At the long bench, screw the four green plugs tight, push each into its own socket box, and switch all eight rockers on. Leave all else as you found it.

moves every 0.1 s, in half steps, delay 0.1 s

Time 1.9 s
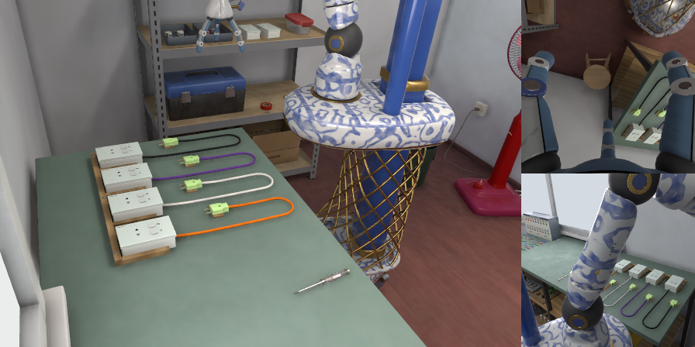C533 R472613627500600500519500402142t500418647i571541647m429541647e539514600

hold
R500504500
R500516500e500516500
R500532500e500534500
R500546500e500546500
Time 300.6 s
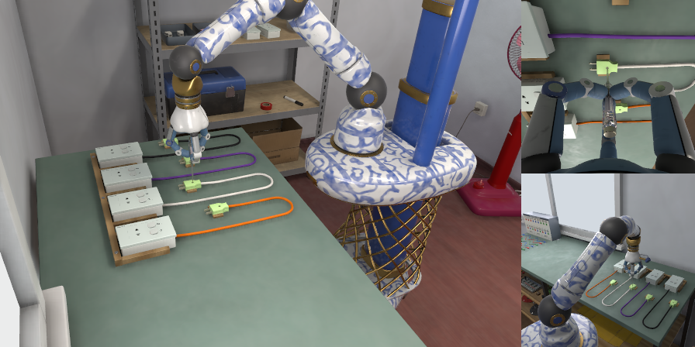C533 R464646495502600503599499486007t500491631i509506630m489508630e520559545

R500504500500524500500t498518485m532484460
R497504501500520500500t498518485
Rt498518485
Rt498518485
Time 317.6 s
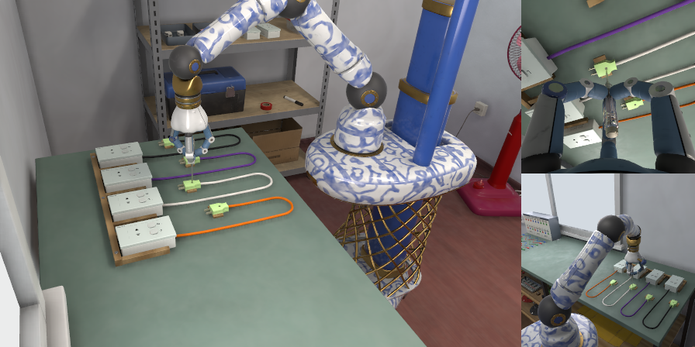C533 R464646495502600502585500447007t500491630i509506630m489508630e522557542

Rt498517487m532483459
Rt498517487
Rt498517487
R500508500500502500500t498517487
R500510500500508500500t498517487
R500510500500526500500t498517487
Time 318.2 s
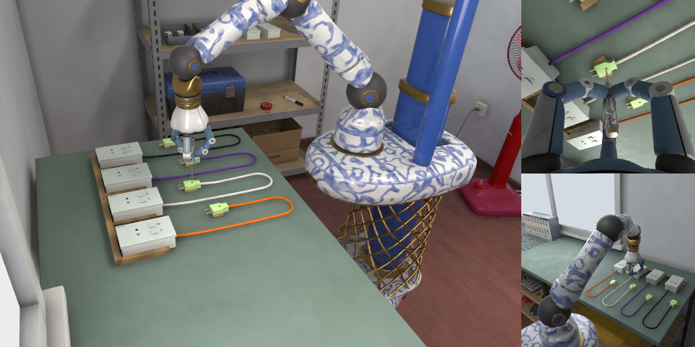C533 R464646495502600503583500444007t500491630i509506630m489508630e522557542

R500510500501540498500t498517487
R500510500501530498500t498517487
Rt498517487m532482458
R499510502500504500500t498517487
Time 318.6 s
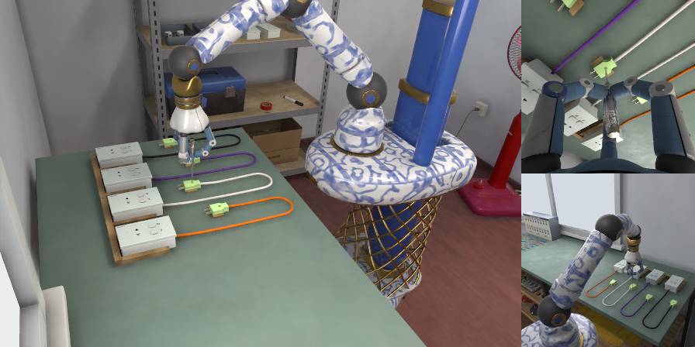C533 R464646494503600502570499429007t500491630i510505630m490509630e522557541

Rt498517487
Rt498517487
R499510502502504501500t498517487
R499510504502522501500t498517487
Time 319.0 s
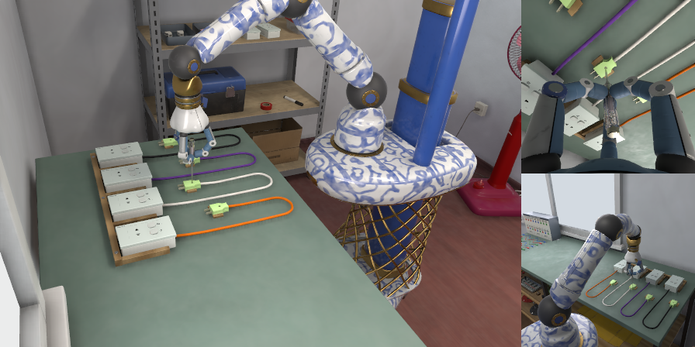C533 R464646494503600502570499428007t500491630i510505630m490509630e523556541

R497512503501542498500t498517487
R497512501501552498500t498517487m531482459
R497512501500552500500t498517487m531481459
R499512502500534500500t498517487
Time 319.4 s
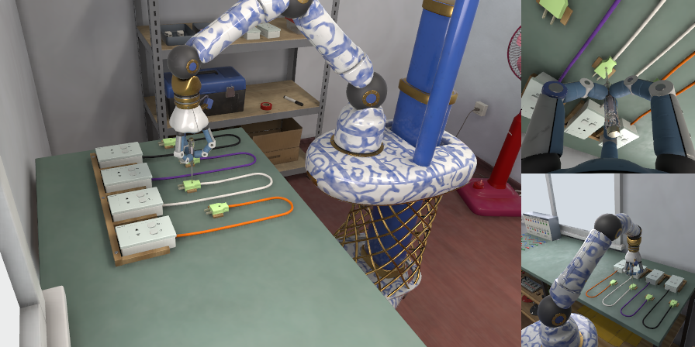C533 R464646494503600501551499414007t500491630i511504631m491510630e523556540

Rt498517487
Rt498517487i466491465
R500510500t498517487
R500510500503494499500t498517487
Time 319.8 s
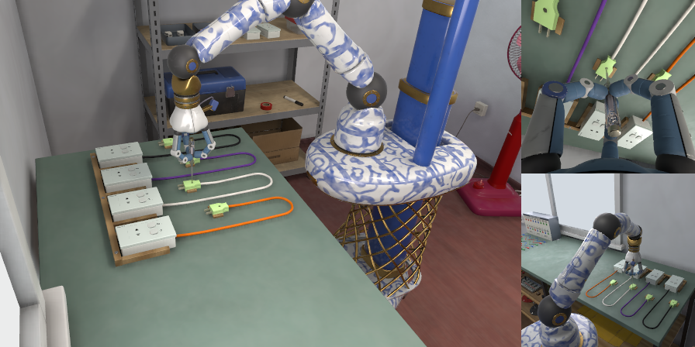C533 R464646495503600501539499408007t500491630i512504631m492511630e523556539

R499508502503454499500t498517487
R501506503500418500500t499518487m529479460
R501506503500434500500t499518487
Rt499518486m530481461
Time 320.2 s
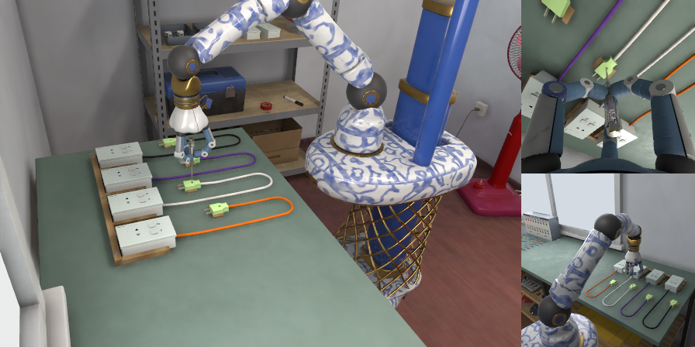C533 R464646495503600502564499423007t500491630i510505631m490509630e523556540

R499506502t499518486
Rt499518486
Rt499518486
R499510502500510500500t499518486
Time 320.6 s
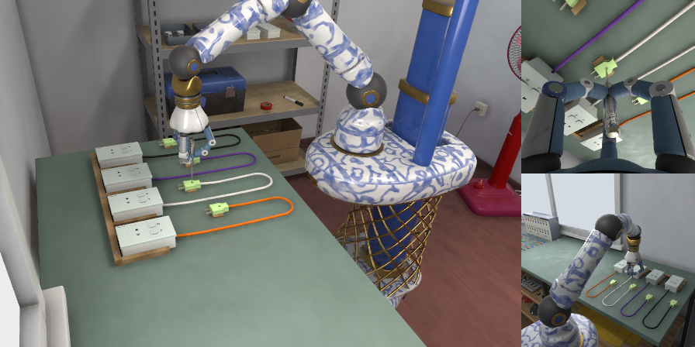C533 R464646495503600502573500432007t500491631i510505631m490509630e523557541

R501512503500526500500t499518486
R500514500501546498500t499518486e497504497
R500514500501562498500t499518486e498504495
R500512500501564498500t499518486
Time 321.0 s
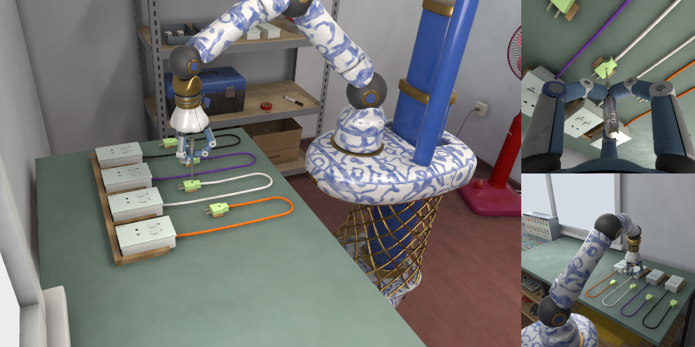C533 R464646495503600502560500420007t500491630i510505630m490509630e523556540

R500512500500554500500t499518487m530481461
R498512499500532500500t499518487
R499512502501514498500t499518486
Rt499518486i469489466
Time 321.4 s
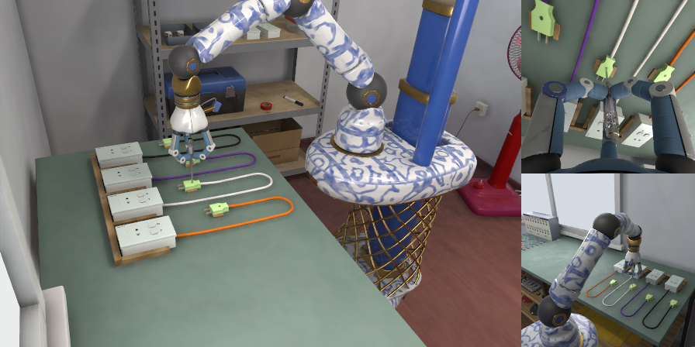C533 R464646494503600500527499404007t500491630i509506630m489508630e524556539

Rt499518486
R500510500t499517488i470490469m530481463
R500500500t499514491i472493474m527483468
R503486499500496500500t499512492i474494477m526484471
R512476485500482500500t499510493i475495479m525484473
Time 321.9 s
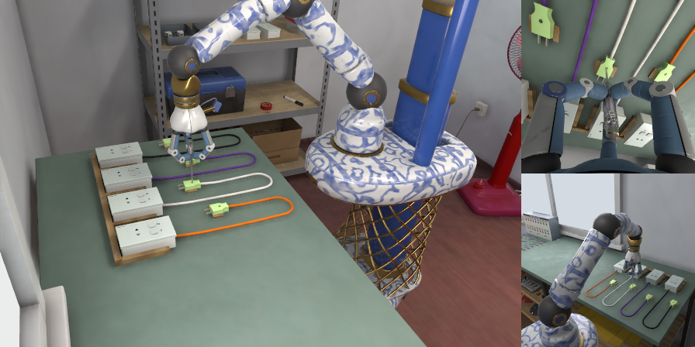C533 R464646495504600501526500403007t500490631i509505630m489508630e524555539

R523472470500466500500t499510494i476496481m524485475
R538480446501456498500t499509494i477497482m523486476
R550490429499454497500t499509495i478497483m523487477
R556498420499454497500t499508495i479497484
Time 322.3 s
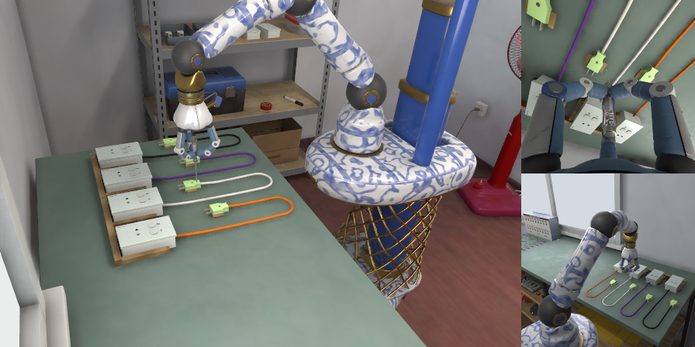C533 R470641486504600501549499413007t500490631i509506630m489507631e526554536

R556504420499454497500t499508495m523487478
R546514436499454497500t499508494
R532522456498458499500t499508495i480497485
R516516478498474499500t499508495m522488479
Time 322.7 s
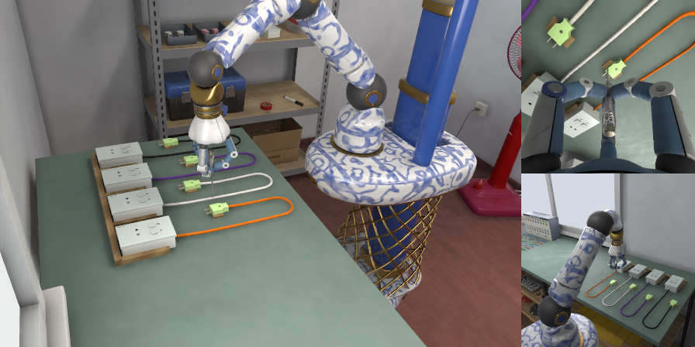C533 R480643472505600502575498434007t500490631i509506630m489507631e526556530

R505506491500490500500t499508495
R500500500t499508495
Rt499508495
Rt499508495
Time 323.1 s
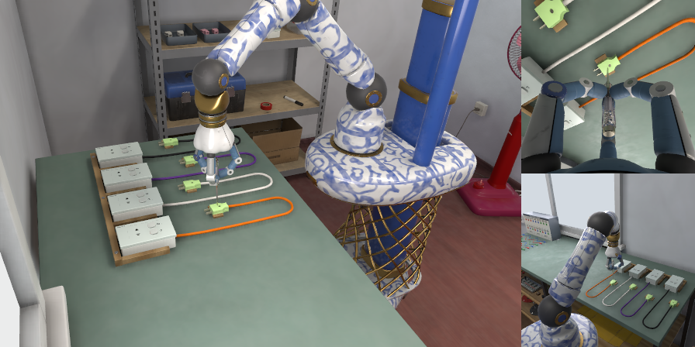C533 R482644470505600503580498440007t500490631i509506630m489507631e525556530

Rt499508495
Rt499508495i480497486
R500500500499500502500t499508495
R500500500499500504500t499508495
R500500500498500506500t499508494
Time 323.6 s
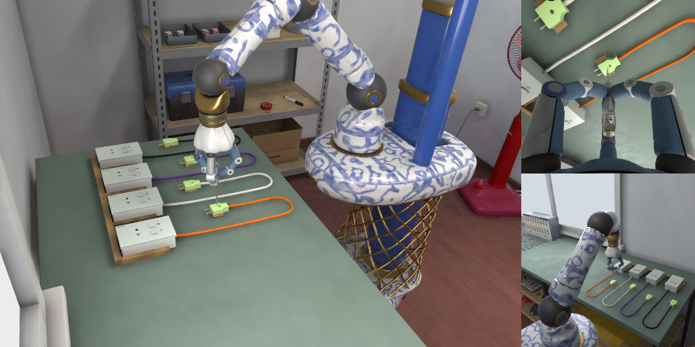C533 R482645470504600502580498440007t500490631i509506631m489507631e525556530

Rt499508494
Rt499508494
Rt499508495
Rt499508495
Rt499508495
R504500501500504500500t499508495
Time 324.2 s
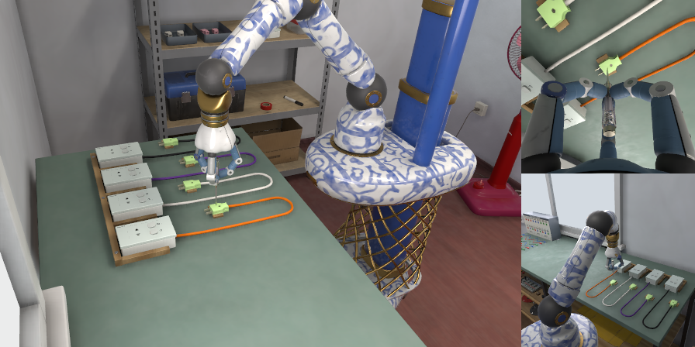C533 R482645470502600502580500440007t500490631i509506631m489507631e526555530

R511500504500508500500t499508495
R513502505501510498500t499508495
R509504503t499508494
Rt499508494
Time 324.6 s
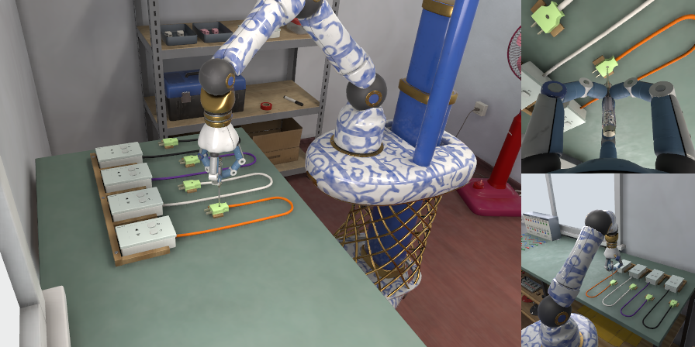C533 R484645471503600502576499436007t500490631i509506631m489507631e527554531

Rt499508494
Rt499508495
Rt499508495
Rt499508495
R497500501t499508494
R497502501t499508494
R498504499t499508494
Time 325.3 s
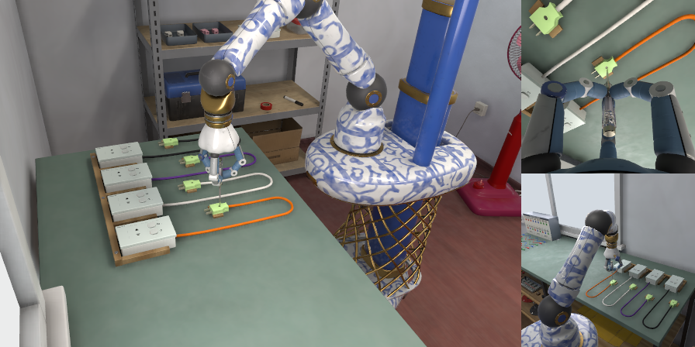C533 R484645471503600502577499436007t500490631i509506631m489507631e527554531

R500508500t499508494
R500508500t499508495
Rt499508495
Rt499508495
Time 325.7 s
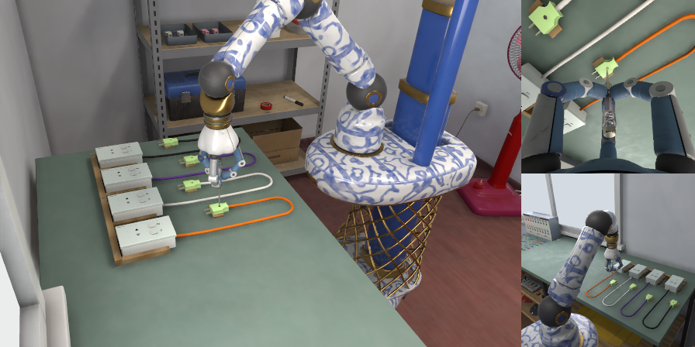C533 R483646471502600502577499436007t500490631i509506630m489507630e527554530

Rt499508495m522488480
Rt499508495
R500504500500502500500t499516489i473492476m531482460
R500504500500506500500t499519485i470489469m533481453
R499504502500506500500t498520484i470489468m533481452
Rt498519484m532482459
Rt498519484m531483461
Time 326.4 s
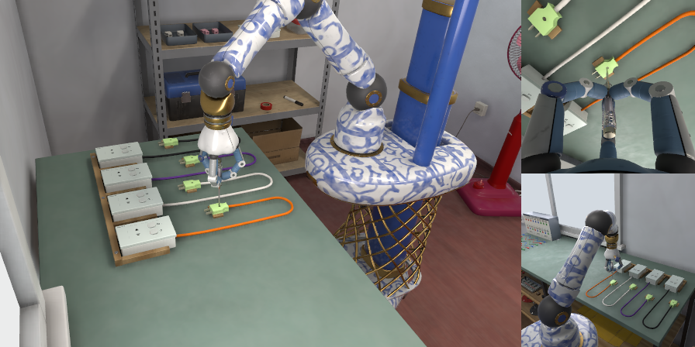C533 R483646471502600501575499433007t500490631i509506630m489507630e527554530

R500504500t498519484
Rt498519484m532482459
R500504500502508501500t498519484
R500504500502518501500t498519484m532482460
R501504498500520500500t498519484
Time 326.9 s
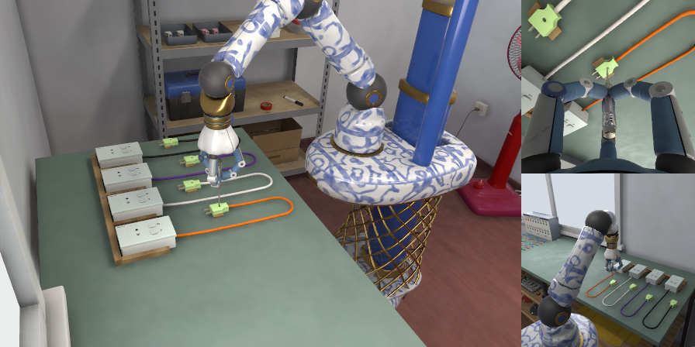C533 R483646471502600502573499432007t500490631i509506630m489507630e527554530

Rt498519484
Rt498519484
Rt498519484
Rt498519484
R500504500500510500500t498519485
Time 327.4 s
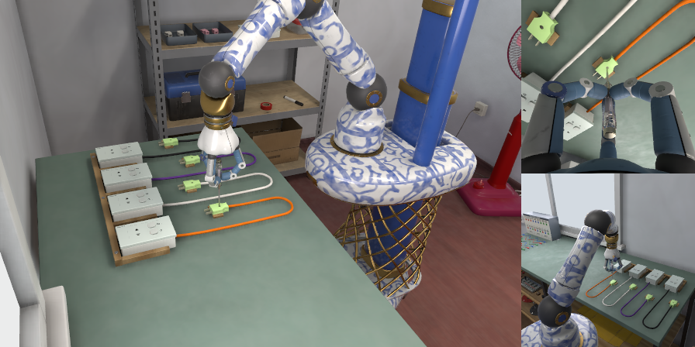C533 R483646470502600501567499426007t500490631i509506630m489507630e528554530

R502506501500526500500t498519485
R502506501500530500500t498519485
R500506500500518500500t498519484
R500506500t498519484
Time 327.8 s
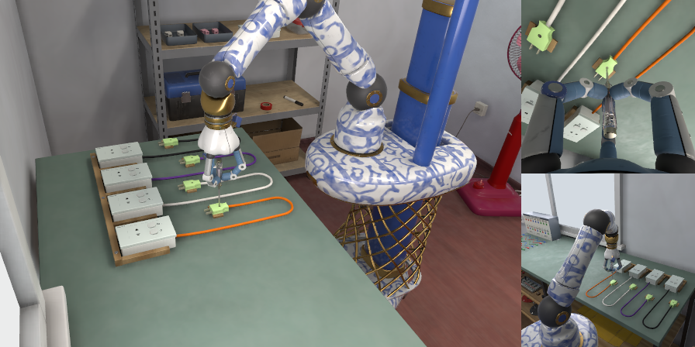C533 R484646470502600501555499417007t500490631i509506630m489507630e529553529

Rt498519484
Rt498519484
R500506500501512498500t498519484
R500506500501536498500t498519484m532483460
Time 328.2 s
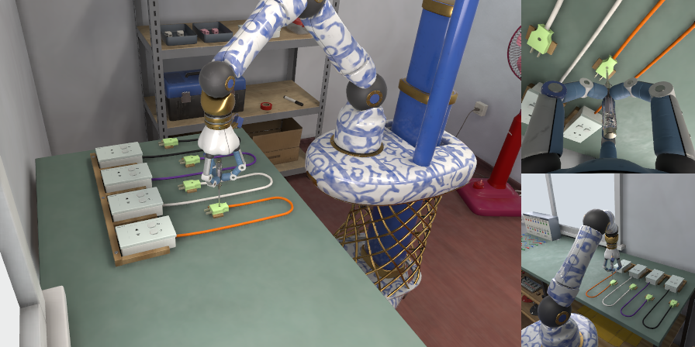C533 R484646470502600501554499416007t500490631i509506630m489507630e529553529

R502506501500540500500t498519485
R502506501500522500500t498519485
Rt498519484
Rt498519484
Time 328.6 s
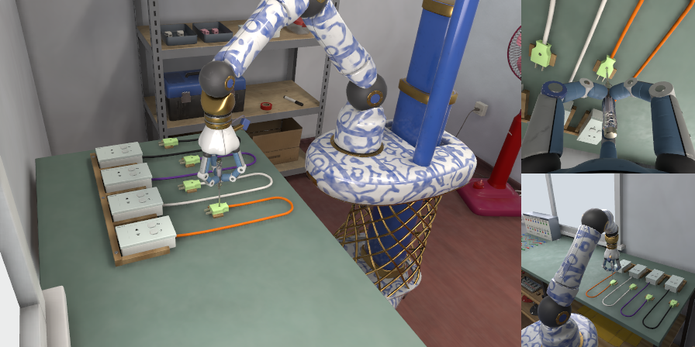C533 R484646470503600500536499407007t500490631i509506630m489507630e530553528

Rt498519485
R500506500500486500500t498519485
R500506500500460500500t498519485
R502506501501456498500t498519485m532483461
R502506501501474498500t498519484
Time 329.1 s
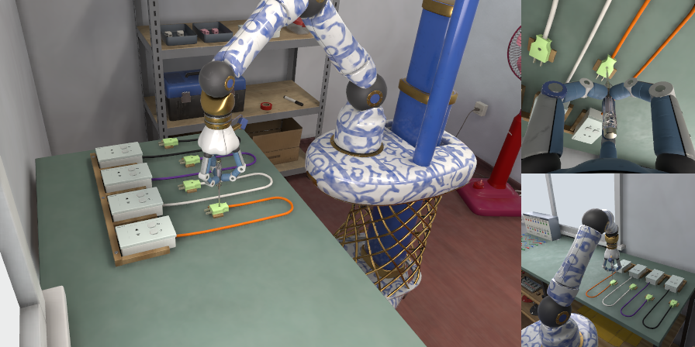C533 R484646470502600501551499414007t500490631i509506630m489507630e529553529

Rt498519485
R500506500500498500500t498519485
Rt498519485
R500506500500486500500t498519485
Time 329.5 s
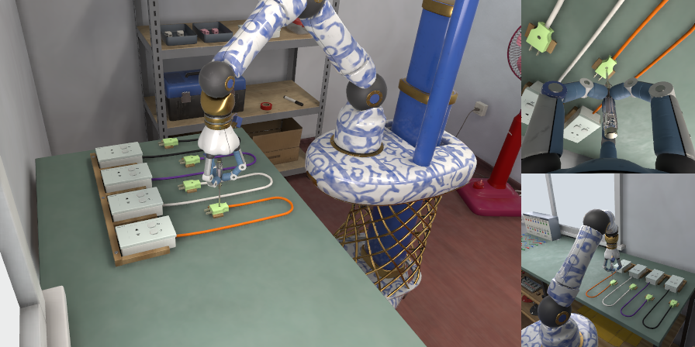C533 R484646470502600501557499418007t500490630i509506630m489507630e529553529

R500506500500460500500t498519485
R499506502500454500500t498519485
R500506500500472500500t498519485
Rt498519485
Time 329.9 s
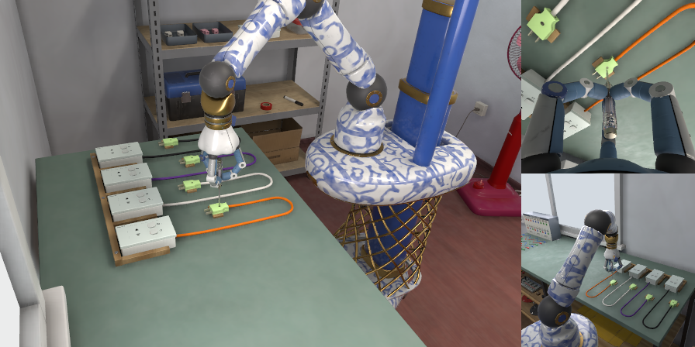C533 R484646470502600501574499433007t500490631i509506630m489507630e528554530

Rt498518485
Rt498518485
R500504500t498519485
R500500500t498519485
R500498500t498519484m532483460
Rt498519484
Rt498519484
Rt498518484
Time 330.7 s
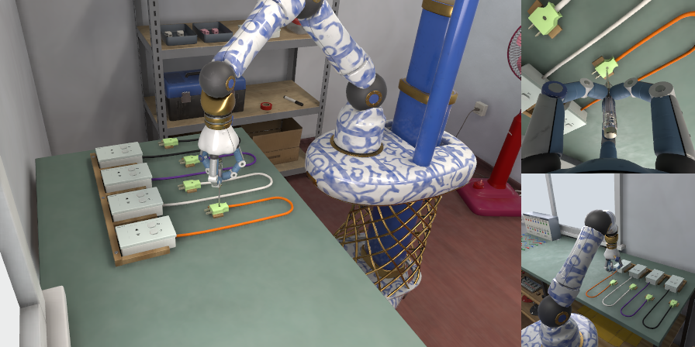C533 R484646470502600501575499434007t500490631i509506630m489507630e528554530

Rt498518484
R502500501500498500500t498519484
R502498501500494500500t498519484
R502498501500494500500t498518484
Rt498518484
R500500500t498518484
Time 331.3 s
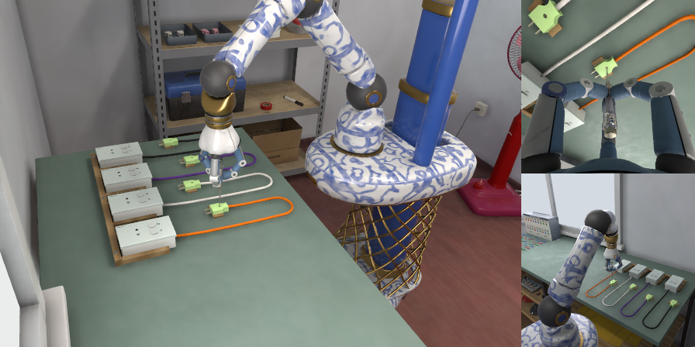C533 R484646470502600502577499437007t500490631i509506630m489507630e528554530

Rt498518484
Rt498518484
Rt498518484
Rt498518484
R500502500t498518484
R500506500t498518484
R500506500t498518484
R499506502t498518485m532483461
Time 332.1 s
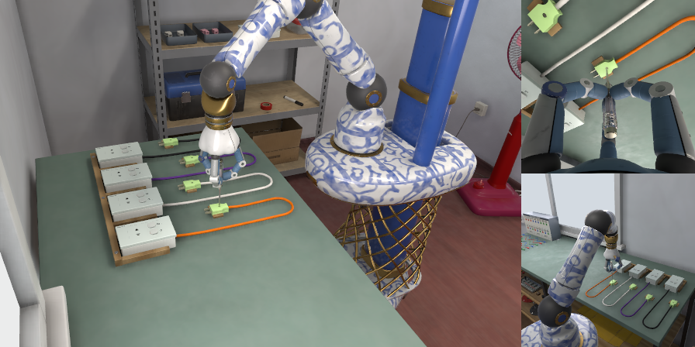C533 R484646470502600501577499437007t500490630i509506630m489508630e528554530

Rt498518485
Rt498518485
Rt498518484
R500506500503508499500t498518485
R500506500503522499500t498518485
R500506500500526500500t498518485
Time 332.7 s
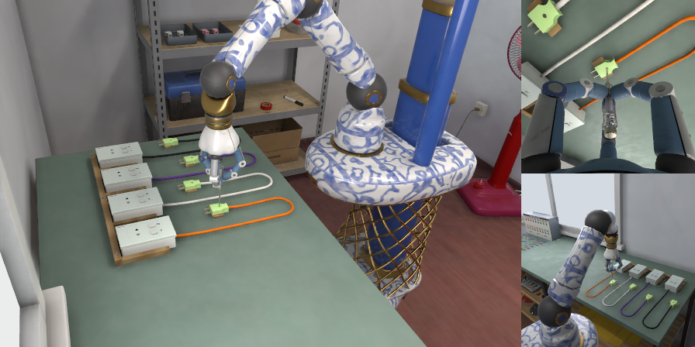C533 R484646470502600502575500434007t500491630i509506630m489508630e528554530

R500506500500516500500t498518485
Rt498518485m532483460
Rt498518485m532483461
Rt498518485
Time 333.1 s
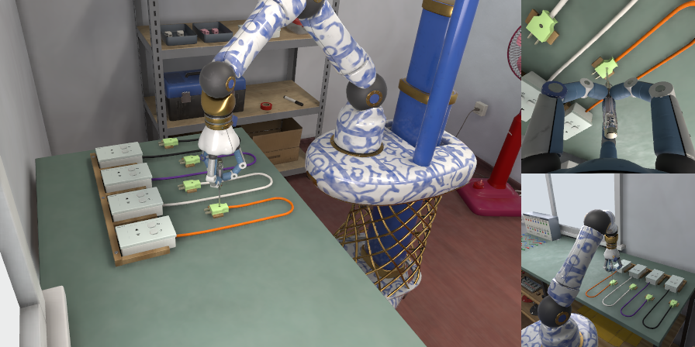C533 R484646470502600502568500427007t500491630i509506630m489508630e528554529

R500506500500510500500t498518485
R501506498500530500500t498518485
R501506498500534500500t498518485
Rt498518485
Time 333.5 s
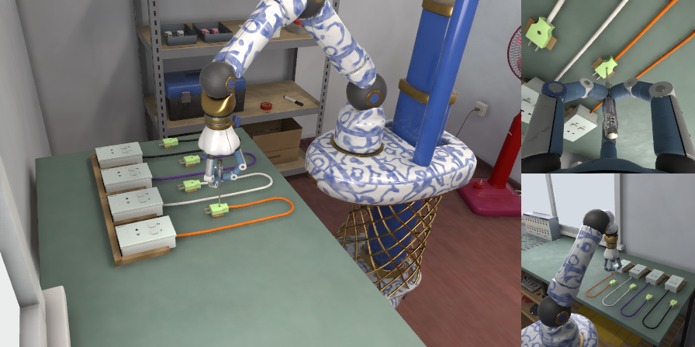C533 R484646470502600501558500419007t500491630i509506630m489508630e529554529

Rt498518485
Rt498518485
Rt498518485
R500506500501512498500t498518485
R500506500501532498500t498518485
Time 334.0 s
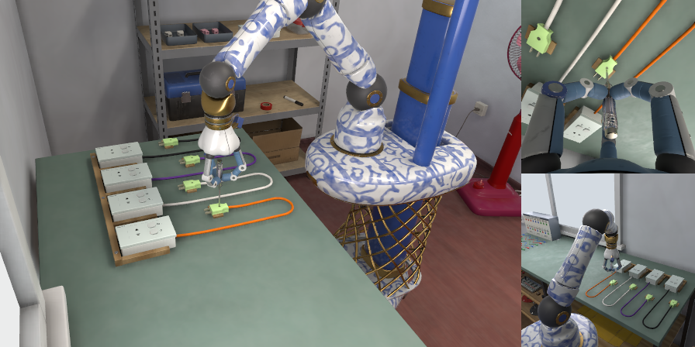C533 R484646470502600501552500415007t500491630i509506630m489508630e529553528

R500506500500536500500t498518485
R500506500500522500500t498518485
Rt498518485
Rt498518485
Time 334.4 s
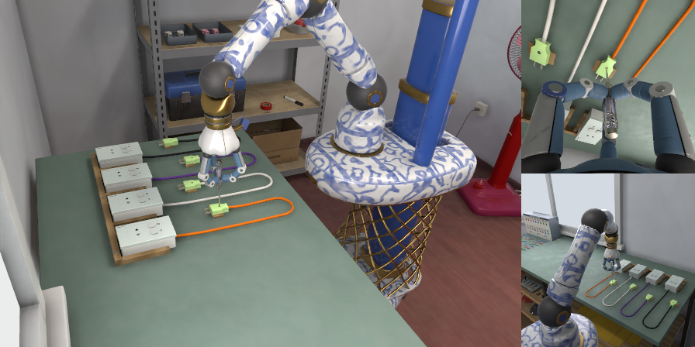C533 R484646470503600501537500407007t500491630i509506630m489508630e530553528

Rt498518485
R500504500t498518485
R500500500t498518485
R500498500t498518485m532483460
Rt498518485
Rt498518485
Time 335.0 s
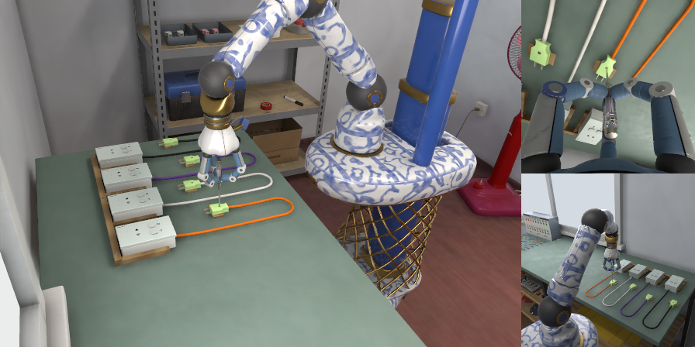C533 R484646470503600501537500407007t500491631i509506630m489508630e530553528

Rt498518485
Rt498518485
R502500501500484500500t498518485
R502500501500456500500t498518485e489504513
R502498501500434500500t498518485
R500498500500426500500t498518485
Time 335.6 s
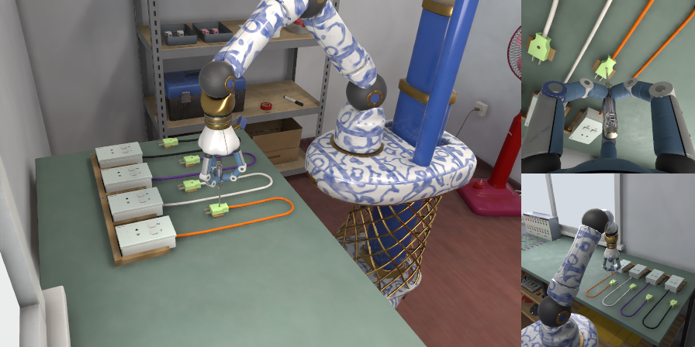C533 R484646470503600501550500413007t500491631i509506630m489508630e529553529

R500498500500440500500t498518485
R500500500500470500500t498518485
Rt498518485
Rt498518485
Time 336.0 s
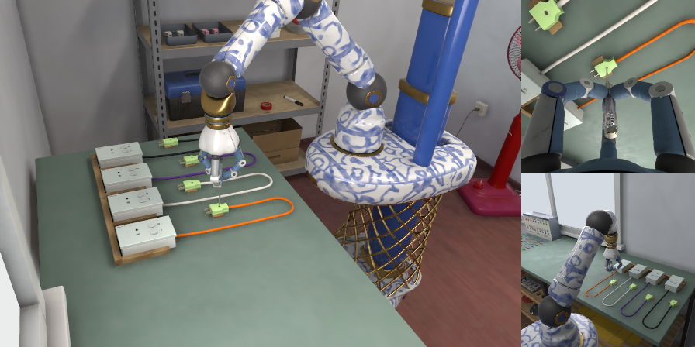C533 R484646470502600502580500440007t500491631i509506630m489508630e527554531

Rt498518485
Rt498518485
R502500501t498518485
R502502501t498518485
R502506501t498518485
R500506500t498518485
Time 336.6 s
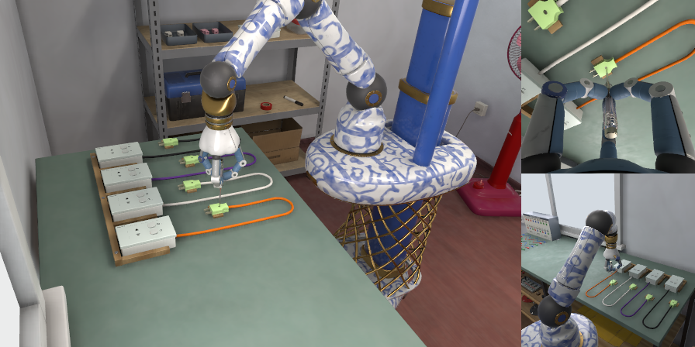C533 R484646470502600502580500440007t500491630i509506630m489508630e527554531

Rt498518485m532483461
Rt498518485
Rt498518485
Rt498518485
R500504500500504500500t498518485
R498504499500512500500t498518485
R498504499500512500500t498518485m532483460
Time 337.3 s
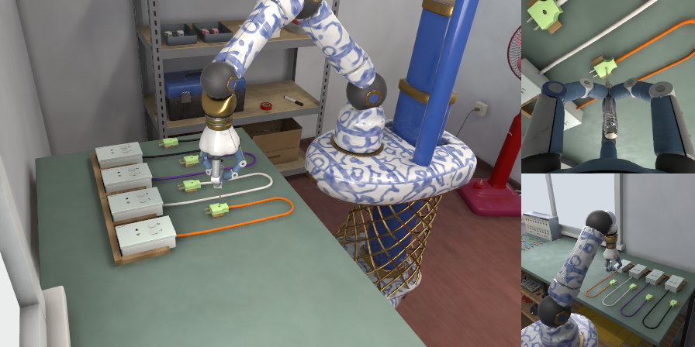C533 R484646470502600502579500438007t500491630i509506630m489508630e527554530

R497504501500508500500t498518485
Rt498518485
Rt498518485
Rt498518485m532483461
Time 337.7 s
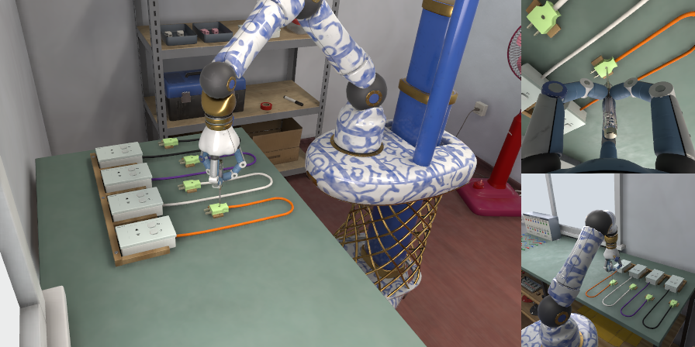C533 R484646470502600502575500434007t500491630i509506630m489508630e527554530

R500504500500506500500t498518485
R498504499500518500500t498518485m532483460
R497504501500520500500t498518485
Rt498518485
Rt498518485m532483461
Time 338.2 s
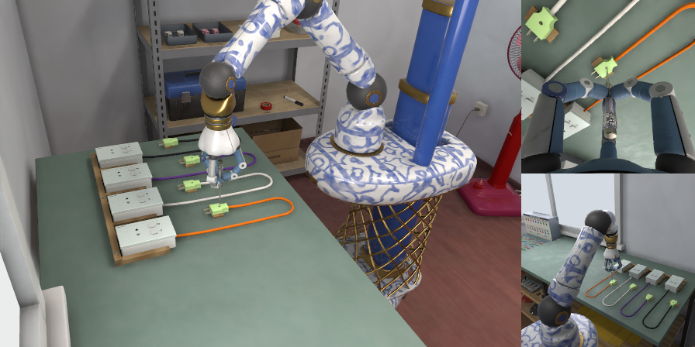C533 R484646470502600502569499427007t500491630i509506630m489508630e527554530

Rt498518485
Rt498518485
Rt498518485m532483460
R500500500t498518485
Rt498518485
Rt498518485
Rt498518485
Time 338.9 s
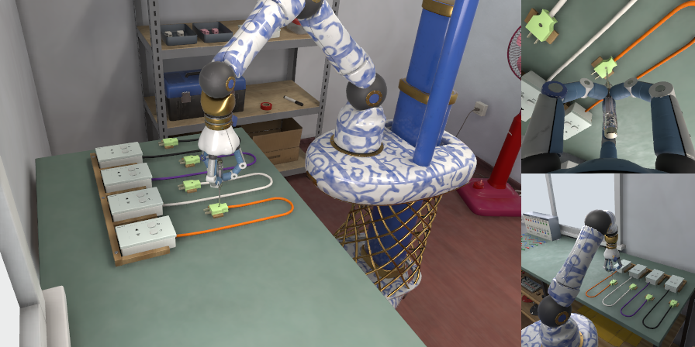C533 R484646470502600502568500427007t500491631i509506630m489508630e528554530

Rt498518485
Rt498518485
R498498499500494500500t498518485
R498498499500484500500t498518485
R500498500500482500500t498518485
R499500502500488500500t498518485
